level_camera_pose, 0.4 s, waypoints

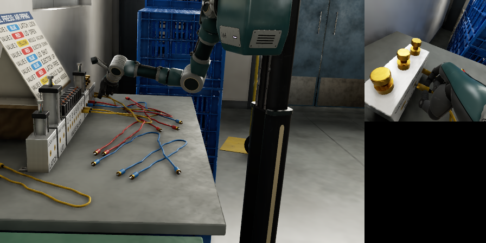R -358 454 1854, -41 91 -2, -11 -3 99, 1, tips 17 36 105, 18 57 108, 7 45 62, -10 44 55, -22 42 50. Base. Camera 492, 1 28 96, 100 -5 0
R411613713459591498489497599001t500500500i500500500m500500500r500500500l500500500 B500500500

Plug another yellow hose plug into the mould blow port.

R407613712459591498490497599001t505525483i507475479m500501499l500500499 B500500499
